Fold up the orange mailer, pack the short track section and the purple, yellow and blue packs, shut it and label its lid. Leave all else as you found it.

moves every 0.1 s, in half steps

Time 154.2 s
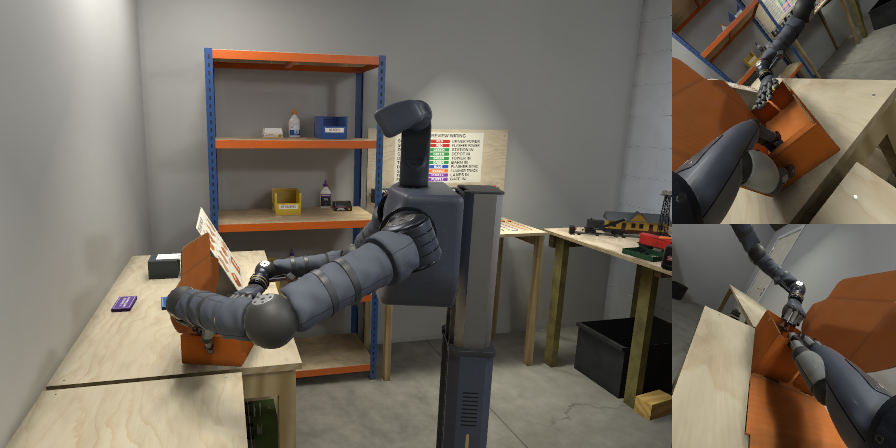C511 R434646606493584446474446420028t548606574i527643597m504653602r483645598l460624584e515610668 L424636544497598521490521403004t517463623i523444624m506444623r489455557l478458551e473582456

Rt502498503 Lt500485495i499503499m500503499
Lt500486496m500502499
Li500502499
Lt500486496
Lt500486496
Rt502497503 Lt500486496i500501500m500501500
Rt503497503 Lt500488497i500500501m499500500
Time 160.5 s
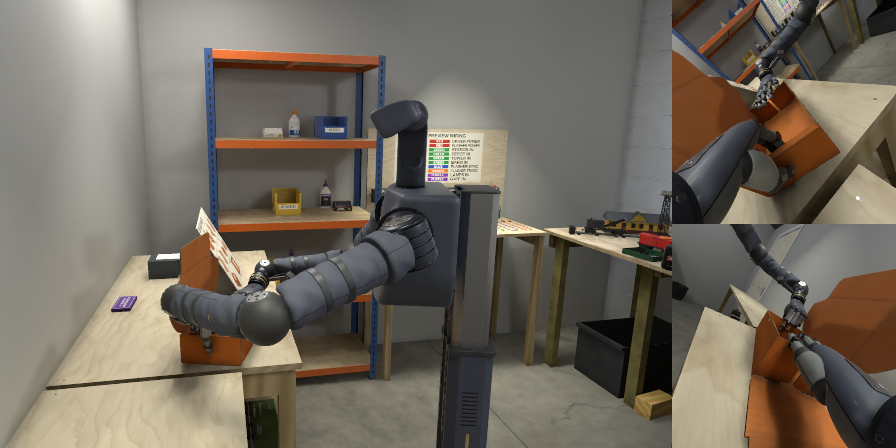C511 R435645606494585447473447419028t548605576i527643597m504653602r483645598l458621586e516610669 L423635544502598520491520402005t516464624i523444624m506444624r489455557l478458551e471581457

Lt502482494m499504498
Rt507496502l500494507 Lt502483494i499503499m500503498
Rl501494507 Lt502484494
Rl501494507
Rt504498502l502493507 Lt501485495i500503499
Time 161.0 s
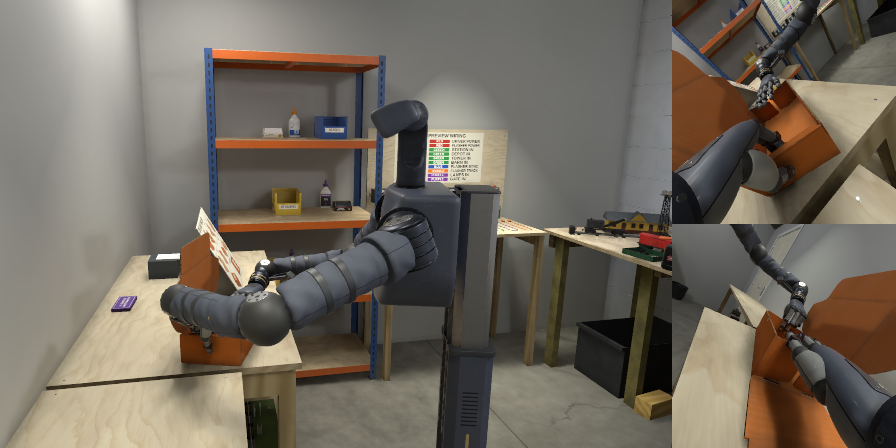C511 R435645606494585447473447419029t552604576i527643597m504653602r483645598l459623585e516610669 L423635544503598520491520402005t516464624i523443625m506443624r489455557l478458551e471581457

Rl501493507
Rt502499501l501493507 Li500502499m500503498
Rt500499501l501493507 Lt502479492i499505498m499506497
Rt501499501 Lt502478491i499506498
Rt500499501 L496508501t502477491i499507498m499507497
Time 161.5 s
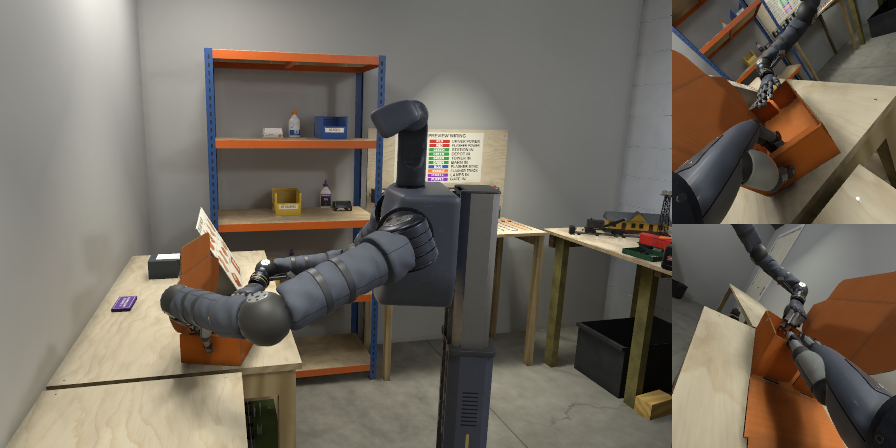C511 R434645606492584447473447419029t552604575i527643597m504653602r483645598l460623586e516610669 L423635544503598520491520402005t516464624i523443624m506444624r489456557l478458551e471581457

Rt501499501l501493506 L496516501502498498500
Rl501494506 L498522500
Rt500499501l502494506 L498530498
Rt500500501l502494505 L500538498499498496500
Rt499500501l502494505 L502548498i498507497m500507496
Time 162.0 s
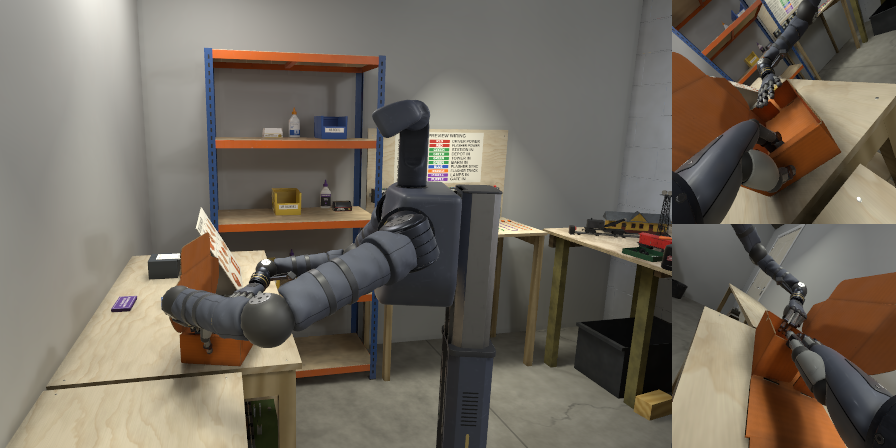C511 R435645606492584447473447419028t552605574i527643597m504653602r483645598l459622586e516610669 L423635544500598521491521403005t516464625i524444625m505444624r489455557l478458551e472582457

Rl503494505 L502552498
Rl503494504 L502556498
Rl503495504 L501558496
Rt499499501l503496503
Rl502497501
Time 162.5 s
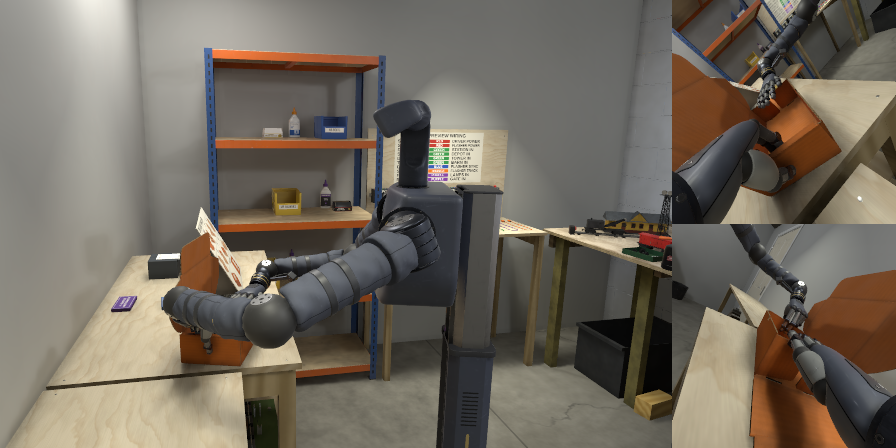C511 R436645606494585447472448419027t549607572i527643597m504653602r483645598l461621586e516610669 L423635544499598522491521403004t517464625i523444624m506444624r489455557l478458551e472582457

Rl502498501
R498524498t500498504l502499501
Rt499499504l501498503
Rt500498504l501501500
Rt499498505l500497504
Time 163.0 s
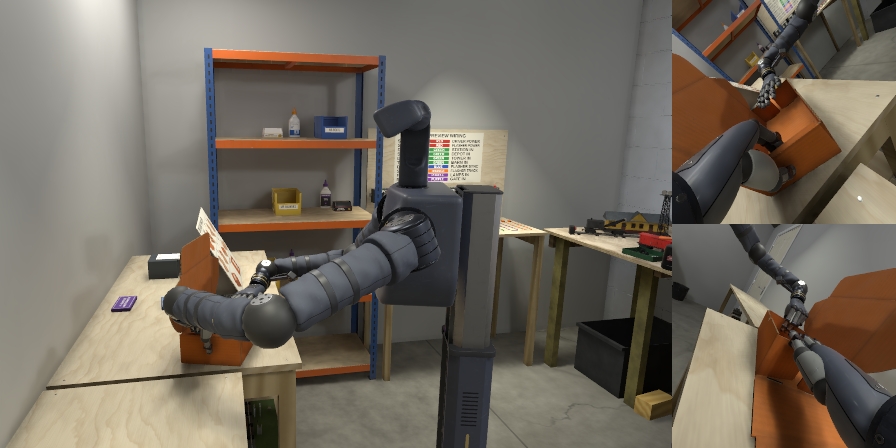C511 R436646606495585447472448419026t548607572i527643597m504653602r483645598l462623584e516610669 L423635544499598522491521403004t517464625i523444624m506444624r489455557l478458551e472582457

Rt500497505l501499501
Rl500498502
Rt501496505l500498502
R494526501t502496506l500499502
R494528501t502496506l500499502
hold
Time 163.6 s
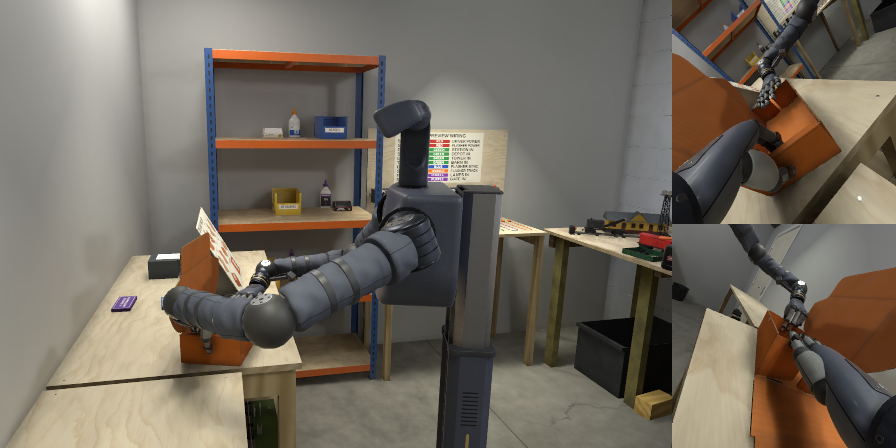C511 R436646606495585447472448419027t549607573i527643597m504653602r483645598l461623584e516610669 L423635544499598522491521403004t517464625i523444624m506444624r489455557l478458551e472582457

R496532499t501496506l499497504
R494534499
R494536501
Rt502495507l498495506
hold
hold
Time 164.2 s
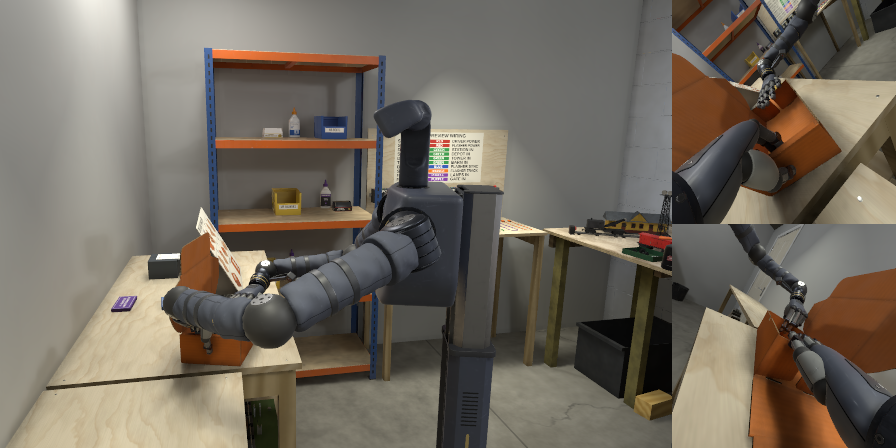C511 R435646606494584447473447420027t548606574i527643597m504653602r483645598l461624584e516610668 L423635544499598522491521403004t517464625i523444624m506444624r489455557l478458551e472582457

Rl498494506
Rt503495506l498495505
Rl498495505
Rt504495506 Lt501478491m500506497
Rt504495506l498495505 L502560498t500481493i499505498m500505498
L502564498t500482494i499504498
L503566495t500483494m500504498
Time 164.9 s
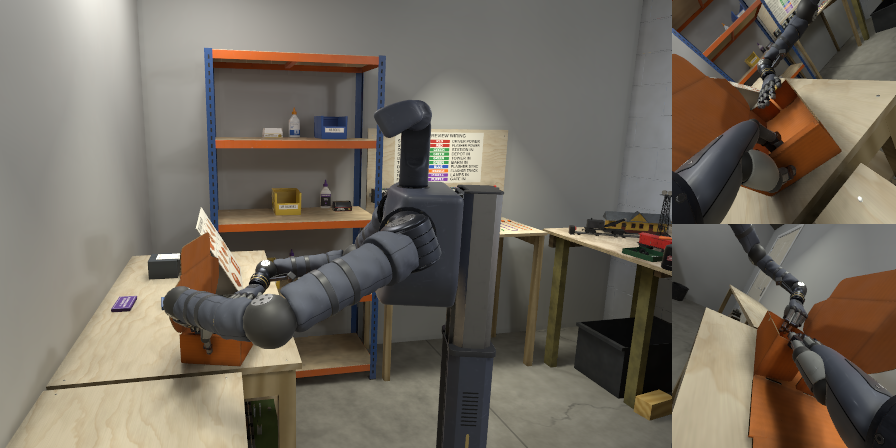C511 R435645605494584447473447419027t548606574i527643597m504653602r483645598l460622586e516610668 L423635544498598522491522403005t517464625i523444624m506444624r489455557l478458551e472582457

Rl498496504 L503568495t500484495i500503499
L503570495
Rt503496506 Lt500485495m499503499
hold
hold
Rt504495506 Li499503499
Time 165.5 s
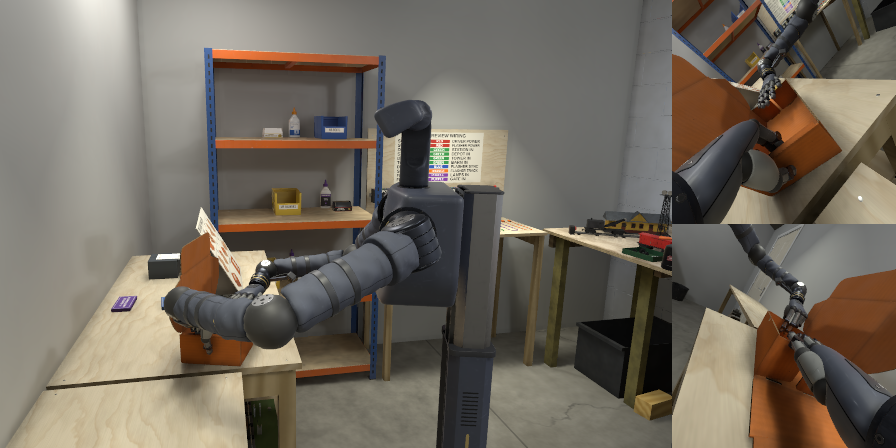C511 R435645606494584447473447420027t548606575i527643597m504653602r483645598l460622585e516610668 L422636544498598522491522403005t517464625i523444624m506444624r489455557l478458551e472582457

Rt505494506 Lt499486495
hold
Rt506494506
Rt508493506
Rt508493506l499497504 L504564497t500484495m500504498
Rt508493506 L504554497i499504499
L502546498
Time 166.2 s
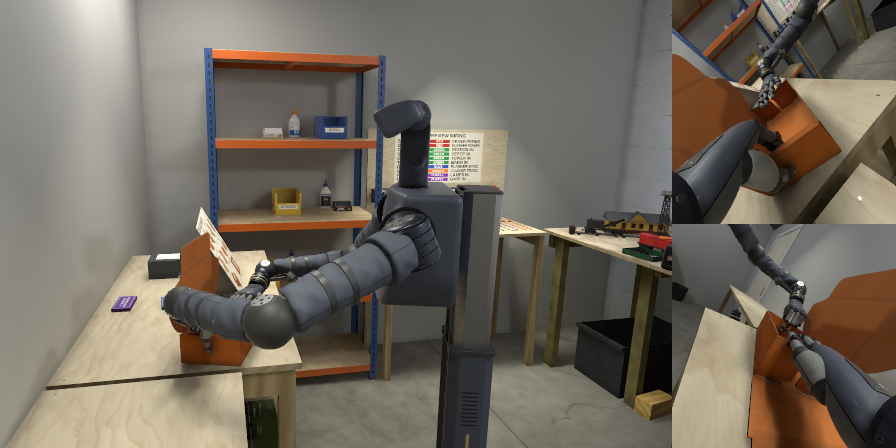C511 R435645605494584447473447420028t550605574i527643597m504653602r483645598l461625583e516610668 L423635544498598522491521403005t517464624i523444624m506444624r489455557l478458551e472582457

Rt506494506 L502536498
R498538502506500497500l497494507 L500526500
R498538502506500499500t504495506l497493507 L500518500t500484495e498498502
R498538502508500501500 L498516500
R498538502508500501500t503496506l496492508
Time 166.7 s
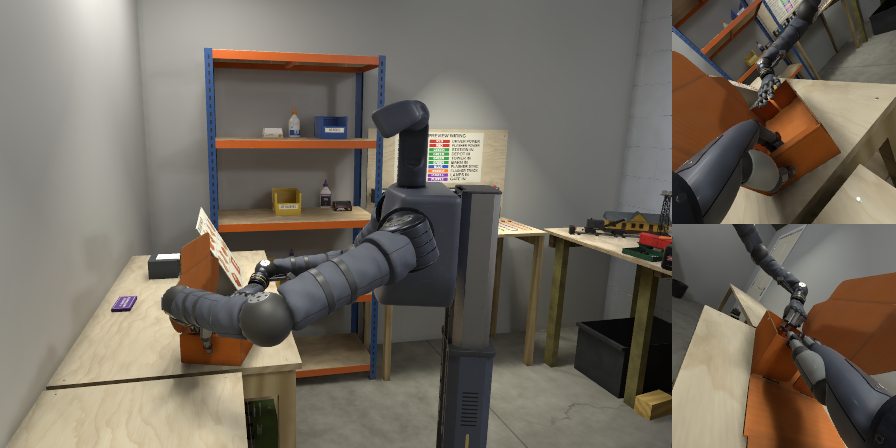C511 R434645606491584447475447419028t551605575i527643597m504653602r483645598l462623586e516610669 L423635544501598521492521402005t516464625i523444625m506444624r489455557l478458551e472581457

R500540502506500499500t502496505l496495504
R500540500506500497500
Rt503495505l496497502
R500538502507500495500t503496505l496497501
Rt502496505l496497501
Rl496497501
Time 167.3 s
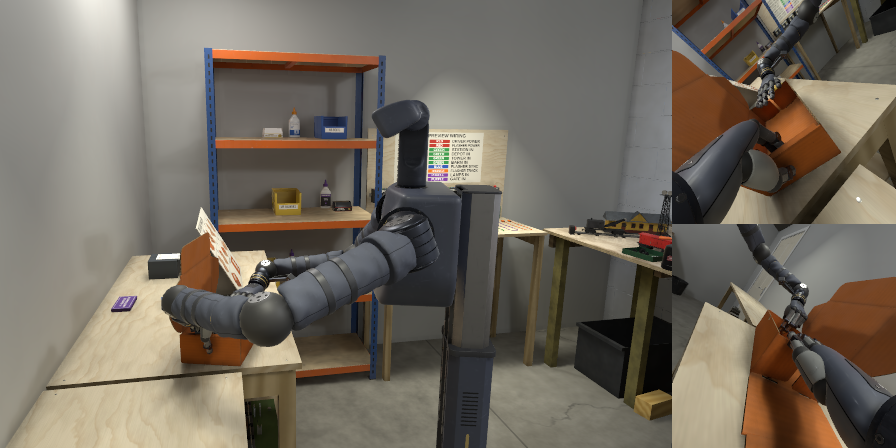C511 R434645606489584447476446419027t549606574i527643597m504653602r483645598l461622587e516610668 L423635544501598521492521403005t516464625i523444625m506444624r489455557l478458551e472581457

Rt502496505l497498500
Rl497498500
Rt503497505l497498500
R502532500l497497500
R502522500l497498499 L498518500t501485495m500504498
